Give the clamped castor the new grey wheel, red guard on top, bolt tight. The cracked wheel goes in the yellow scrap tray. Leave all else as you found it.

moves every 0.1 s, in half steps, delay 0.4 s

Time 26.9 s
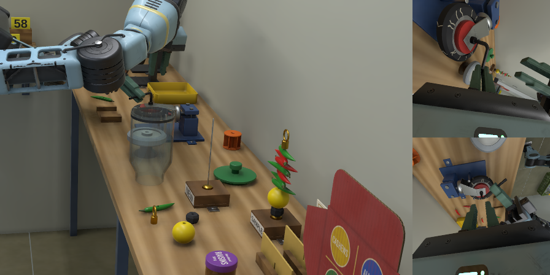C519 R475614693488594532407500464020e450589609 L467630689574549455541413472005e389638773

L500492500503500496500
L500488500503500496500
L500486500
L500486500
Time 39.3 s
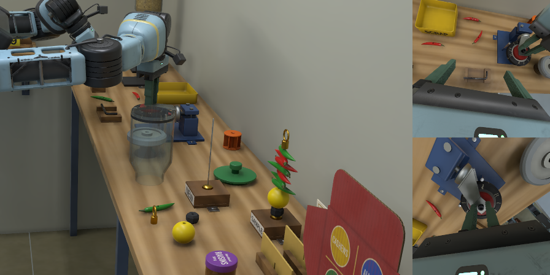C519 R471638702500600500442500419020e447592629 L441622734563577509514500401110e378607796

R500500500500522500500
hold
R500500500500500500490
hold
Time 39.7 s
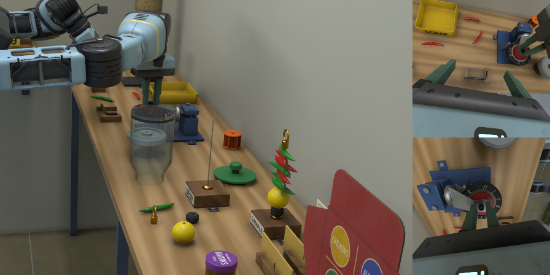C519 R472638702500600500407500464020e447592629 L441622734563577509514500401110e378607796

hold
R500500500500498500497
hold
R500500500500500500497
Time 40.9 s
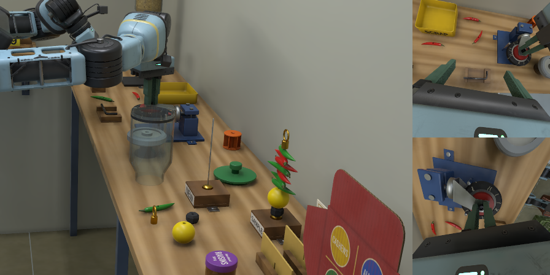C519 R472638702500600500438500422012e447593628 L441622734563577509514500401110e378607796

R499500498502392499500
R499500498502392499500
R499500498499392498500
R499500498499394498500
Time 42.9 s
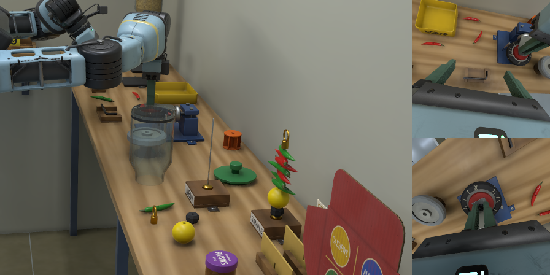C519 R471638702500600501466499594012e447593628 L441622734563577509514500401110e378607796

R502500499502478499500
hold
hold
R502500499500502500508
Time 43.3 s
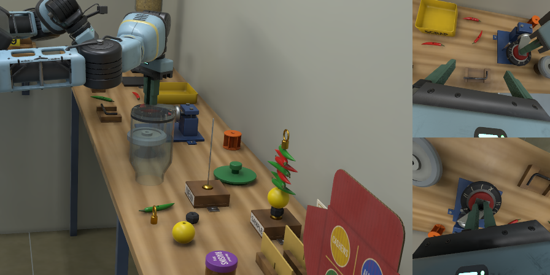C519 R471638702500600500421500561012e447593628 L441622734563577509514500401110e378607796

hold
hold
hold
R498500501498508501500
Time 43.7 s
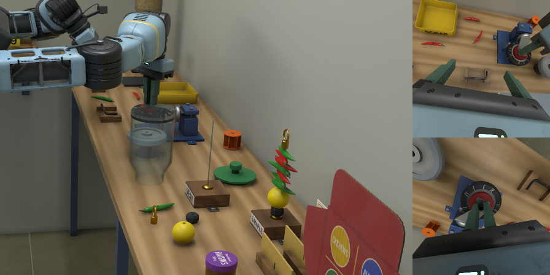C519 R472638702500600501420499560020e447593628 L441622734563577509514500401110e378607796

R498500501498544501500
R498500501500584500500
R500500500500604500500
R500500500499608503500
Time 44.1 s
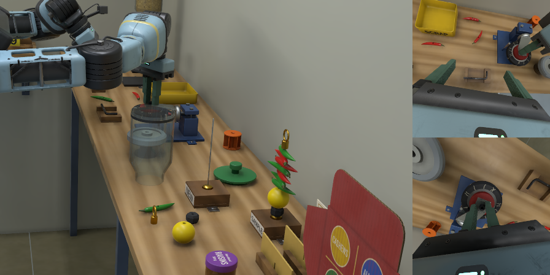C519 R471638702499600500425499566020e447593628 L441622734563577509514500401110e378607796

R500500500499608503500
R500500500499606503500
R500500500501606502500
R500500500501606502500
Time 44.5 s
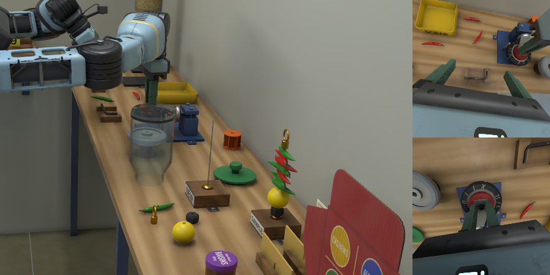C519 R471638702500600500482500598020e447593629 L441622734563577509514500401110e378607796

R500500500499608503500
R500500500499608503500
R501500502498606501500e498492501
R500500500498606501500
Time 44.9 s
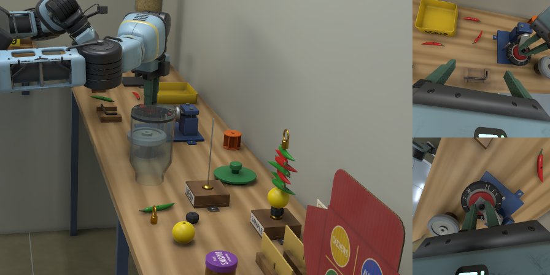C519 R471638702500600501566500575020e447593628 L441622734563577509514500401110e378607796

R500500500499608503500
R502502499501608502500
R502500499500608500500
R500500500498608501500
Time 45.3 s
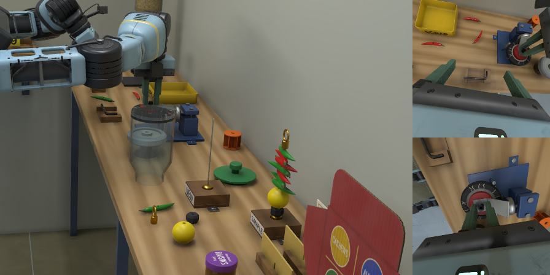C519 R471638702500600500600500504020e447592629 L441622734563577509514500401110e378607796

R498500501499606503500
R500500500499608503500
R502500499499608503500
R500500500499606503500
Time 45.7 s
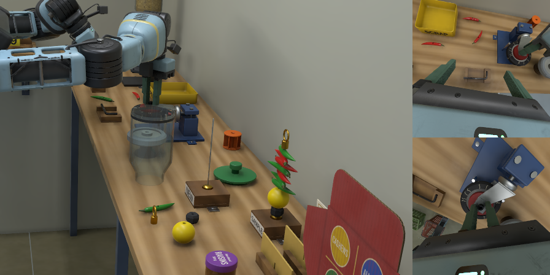C519 R471638702500600500572500430020e447592628 L441622734563577509514500401110e378607795

R500500500498606501500
R500500500498608501500
R500500500500608500500
R500500500501606502500
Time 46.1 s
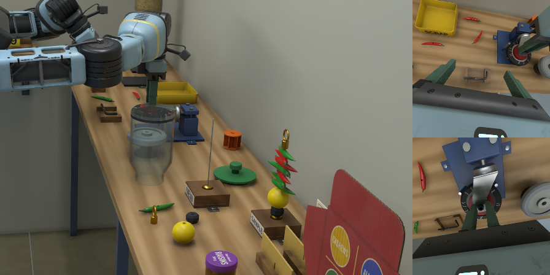C519 R472638702499600500499500400020e447593629 L441622734563577509514500401110e378607796

R500500500499606503500
R500500500499600503500
R500500500500564500500
R500500500500524500500
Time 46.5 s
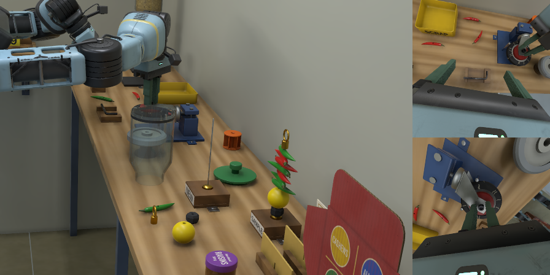C519 R472638702500600500434500425020e447592628 L441622734563577509514500401110e378607796

hold
R500500500500498500490
hold
hold
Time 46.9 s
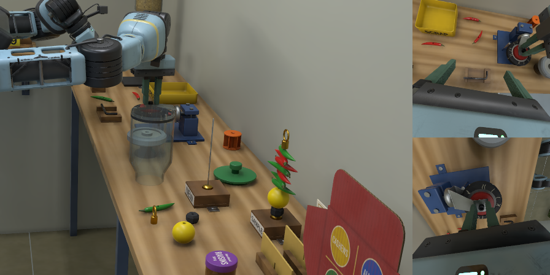C519 R472638702500600500406500465020e447592628 L441622734563577509514500401110e378607796

R500500500500500500497
hold
hold
R500500500500492500500
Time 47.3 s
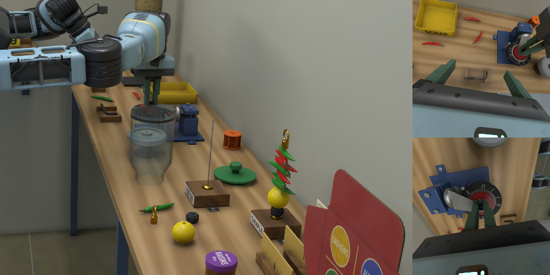C519 R471638702500600500407500464012e447592628 L441622734563577509514500401110e378607796

R500500500500456500500
R500500500500416500500
R500500500501398497500
R500500500501394497500
R500500500501392497500
R499500498501392497500
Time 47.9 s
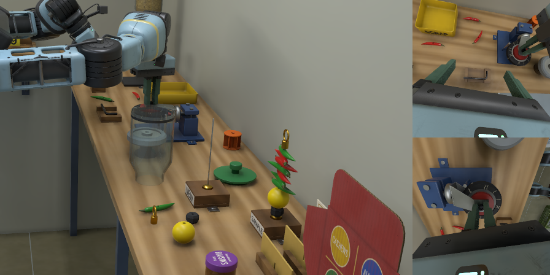C519 R472638702499600500423500436012e447593629 L441622734563577509514500401110e378607795

R499500498501392497500
R499500498499392498500
R499500498500392500500
R499500498500394500500
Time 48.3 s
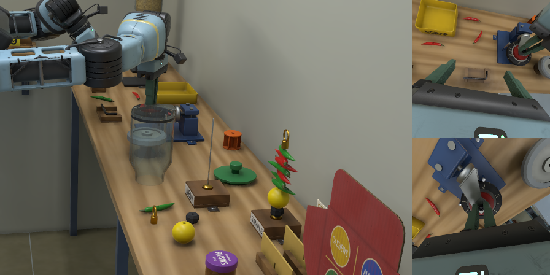C519 R472638702500600501503501400012e447593628 L441622734563577509514500401110e378607796

R499500498501394497500
R499500498501392497500
R499500498499392498500
R499500498499394498500
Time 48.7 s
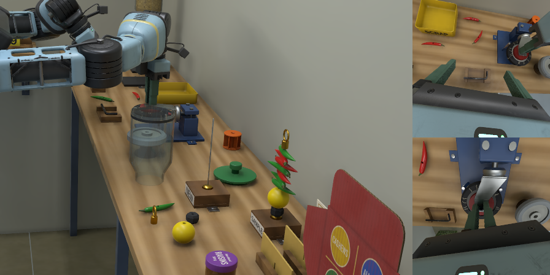C519 R471638702500600500568501427012e447593629 L441622734563577509514500401110e378607796

R501500497499394498500
R501500497499394498500
R501500497499392498500
R501500497502392499500
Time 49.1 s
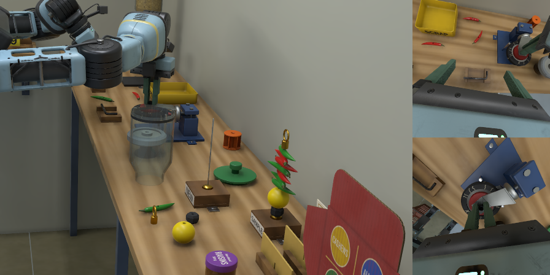C519 R471638702500600500600500499012e447593629 L441622734563577509514500401110e378607795

R501500497502394499500
R501500497499394498500
R501500497499392498500
R501498497501394497500
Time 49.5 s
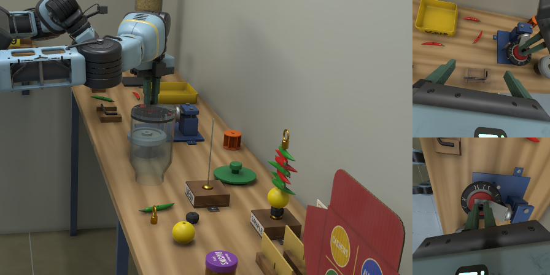C519 R471638702499600501562500578012e447593629 L441622734563577509514500401110e378607796

R502498499501394497500
R500498500501394497500
R500500500501394497500
R500500500499400498500
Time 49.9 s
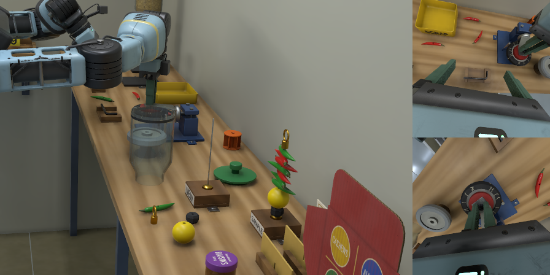C519 R471638702500600501496499600012e447593628 L441622734563577509514500401110e378607796

R500500500499438498500
R500500500500478500500
hold
R500500500500500500500
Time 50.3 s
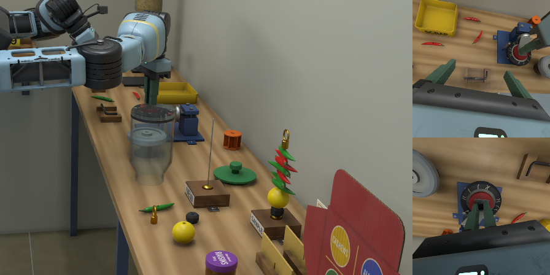C519 R471638702500600500427500568012e447593629 L441622734563577509514500401110e378607796

R500500500500500500508
hold
hold
hold
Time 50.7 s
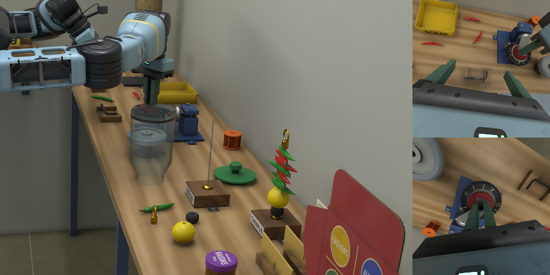C519 R471638702500600500420500560013e447593629 L441622734563577509514500401110e378607795

R500500500500508500500
R500500500500546500500
R500500500500586500500
R500500500499602503500
R500500500499606503500
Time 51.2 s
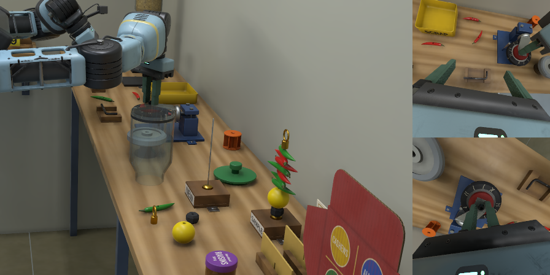C519 R471638702500600500422500562020e447593629 L441622734563577509514500401110e378607795

R500500500499606503500
R500500500501608502500
R500500500500606500500
R500500500498608501500
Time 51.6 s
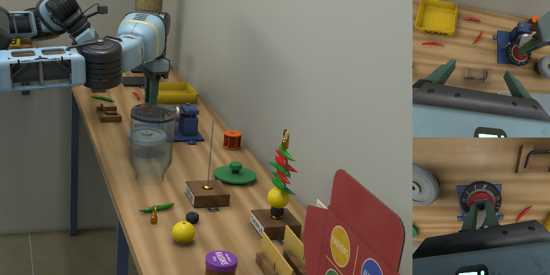C519 R471638702500600500481500598020e447593629 L441622734563577509514500401110e378607796

R500498500499606503500e499492498
R500500500501606502500
R502500499499608503500
R500500500499608503500
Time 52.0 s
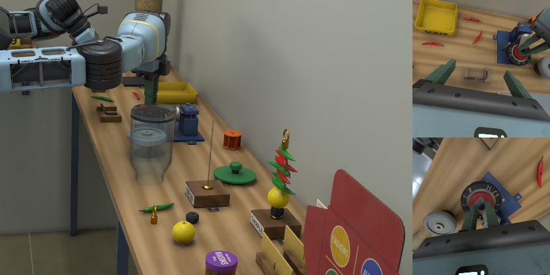C519 R471638702500600500558500581020e447593629 L441622734563577509514500401110e378607795

R500500500499606503500
R500500500498606501500
R500500500498608501500
R500500500500608500500
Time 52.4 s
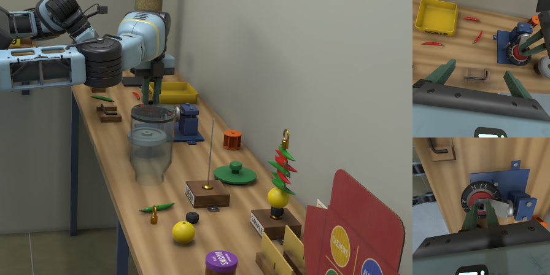C519 R472638702499600500597501523020e447592629 L441622734563577509514500401110e378607796

R500500500501606502500
R502500499499608503500
R500500500499608503500
R500500500498608501500
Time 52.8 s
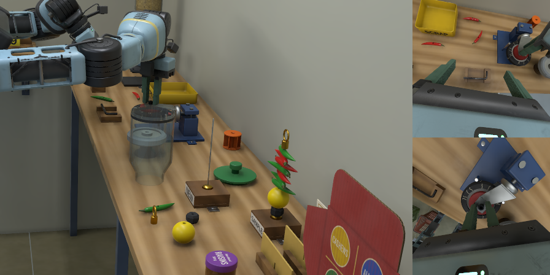C519 R471638702500600500584500446020e447592629 L441622734563577509514500401110e378607796

R500500500498608501500
R500500500501608502500
R500500500501608502500
R500500500499606503500
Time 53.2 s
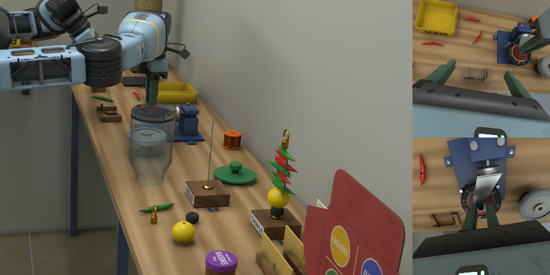C519 R472638702500600500509500400020e447592629 L441622734563577509514500401110e378607796

R500500500499606503500
R500500500499600503490
R500500500498562501500
hold
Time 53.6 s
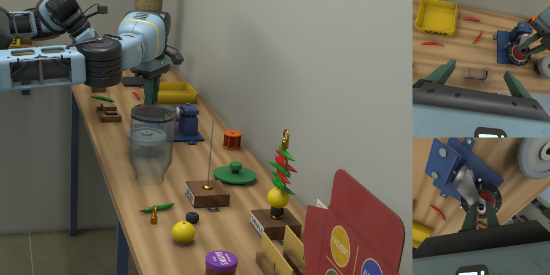C519 R472638702500600501441500419020e447592629 L441622734563577509514500401110e378607795

R500500500500502500497
hold
R500500500500500500497
R500500500500492500500
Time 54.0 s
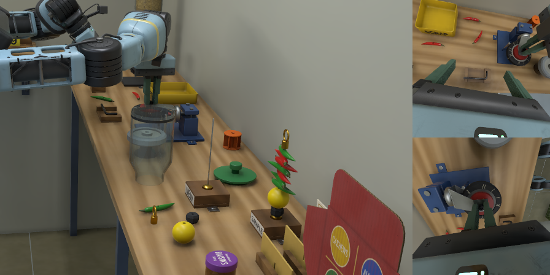C519 R471638702500600500407500464012e447592629 L441622734563577509514500401110e378607795

R500500500502454499500
R500500500502414499500
R500500500501398497500
R500500500501394497500
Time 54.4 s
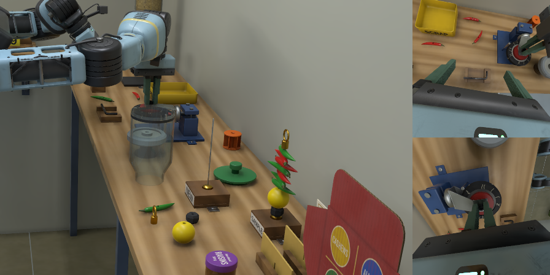C519 R471638702500600500409500458012e447592629 L441622734563577509514500401110e378607796

R500500500501392497500
R499500498499394498500
R499500498499394498500
R499500498501392497500
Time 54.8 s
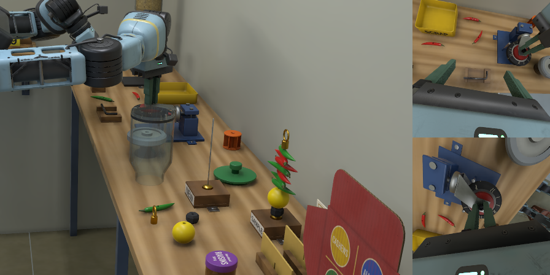C519 R472638702500600501455500411012e447592628 L441622734563577509514500401110e378607796

R499500498502392499500
R499500498500394500500
R499500498499392498500
R499500498501392497500
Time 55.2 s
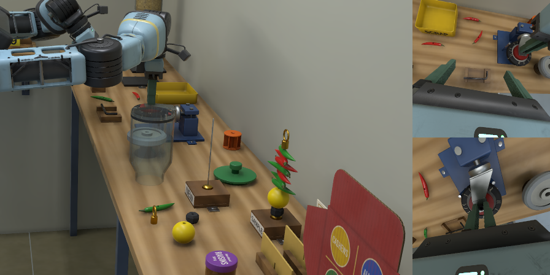C519 R472638702500600501543501410012e447592629 L441622734563577509514500401110e378607796

R499500498501394497500
R499500498499394498500
R501500497499394498500
R501500497499394498500
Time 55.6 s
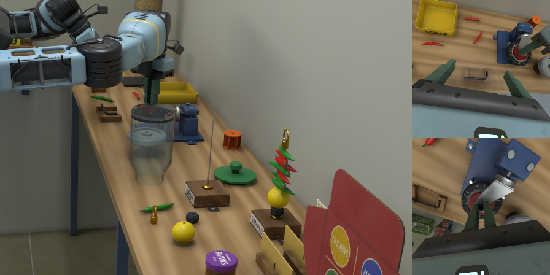C519 R471638702500600501592500460012e447593629 L441622734563577509514500401110e378607796

R501500497501394497500
R501500497501394497500
R501500497499392498500
R501500497499392498500
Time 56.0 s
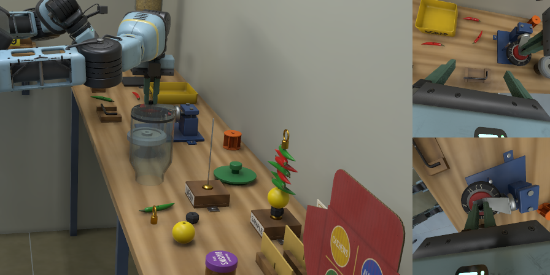C519 R471638702500600500592500538012e447593629 L441622734563577509514500401110e378607796

R501500497499394498500
R501500497499392498500
R502500499501392497500
R502498499502392499500
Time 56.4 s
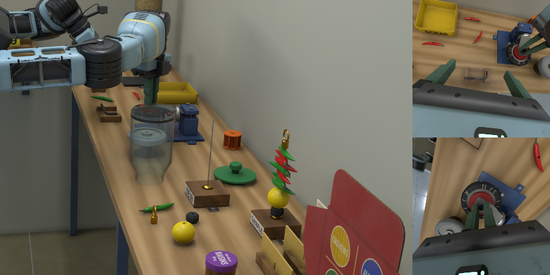C519 R471638702500600500536500593012e447593629 L441622734563577509514500401110e378607796

R502496499499394498500
R500494500499402498500
R500492500501438497500
R500492500502476499500
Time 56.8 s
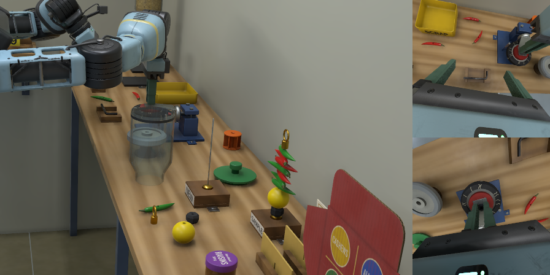C519 R471638702499600501457499590012e447593628 L441622734563577509514500401110e378607795

hold
hold
R500500500500500500500
hold
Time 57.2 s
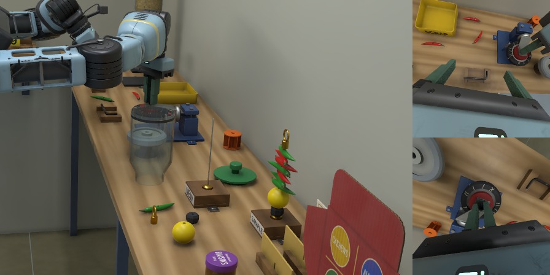C519 R471638702500600500420500560012e447593629 L441622734563577509514500401110e378607795

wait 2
R500500500500500500508
hold
R500500500500504500500
R500498500500536500500
R500494500498576501500
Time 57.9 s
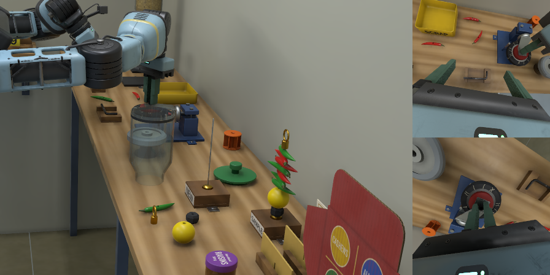C519 R471638702500600500420499560020e447593629 L441622734563577509514500401110e378607795

R500496500499598503500
R500500500499604503500
R499502498499606503500
R500500500498608501500
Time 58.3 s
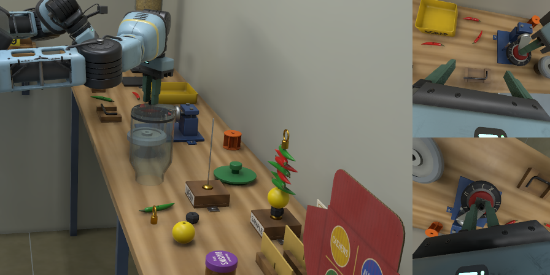C519 R471637702500600500433500574020e447593629 L441622734563577509514500401110e378607796

R500500500500608500500
R500502500501606502500
R500502500499606503500
R500500500499608503500
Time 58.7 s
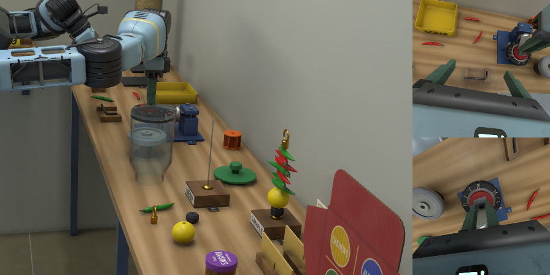C519 R471637702499600500516500599020e447593629 L441622734563577509514500401110e378607796

R500500500498608501500
R500500500500606500500
R500502500501606502500
R500502500499608503500
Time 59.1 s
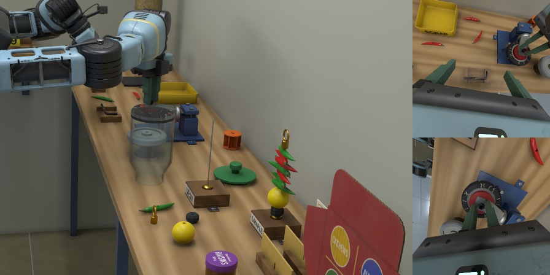C519 R471637702499600500576500565020e447593629 L441622734563577509514500401110e378607796

R500500500499606503500
R500500500498608501500
R502500499500608500500
R500500500501608502500
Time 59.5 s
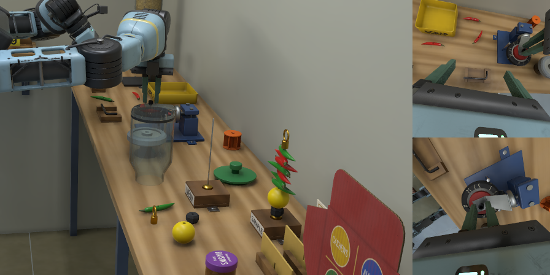C519 R471637702500600500599500490020e447593629 L441622734563577509514500401110e378607796

R500500500499608503500
R500502500499606503500
R500502500499606503500
R500500500499608503500
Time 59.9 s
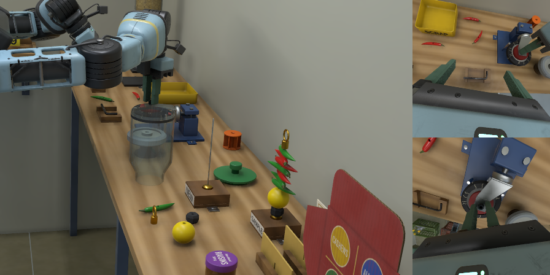C519 R471637702500600500561500421020e447593628 L441622734563577509514500401110e378607796

R500500500498608501500
R500502500498606501500
R500502500499606503500
R500500500501606502490
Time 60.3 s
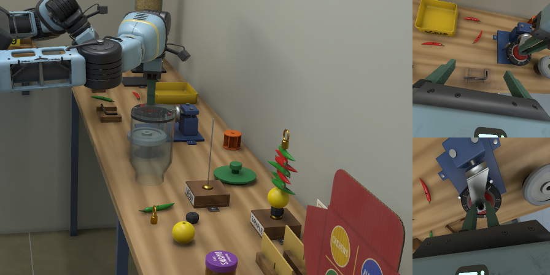C519 R471638702499600500474500403020e447593629 L441622734563577509514500401110e378607796

R500500500500574500500
R500500500500532500500
R500500500498506501497
hold
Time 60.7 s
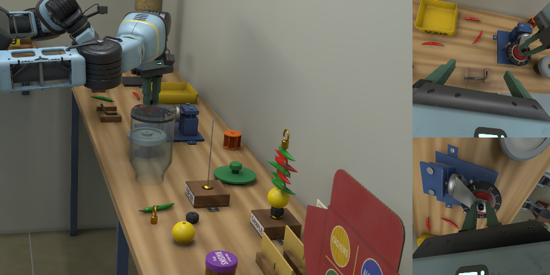C519 R471638702499600500418500443020e447594629 L441622734563577509514500401110e378607796

hold
R500500500500498500500
R500500500502468499500
R500500500502424499500
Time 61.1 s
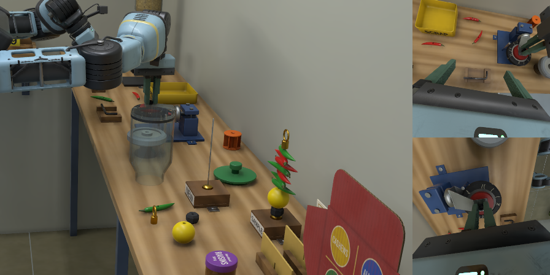C519 R471638702500600500407500465012e447593629 L441622734563577509514500401110e378607796

R500500500499400498500
R500500500499394498500
R500500500501392497500
R499500498502394499500
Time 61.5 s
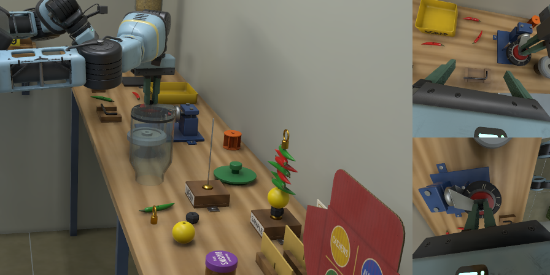C519 R472638702500600501420500440012e447594629 L441622734563577509514500401110e378607796

R499500498502394499500
R499500498501392497500
R499500498501392497500
R499500498499394498500
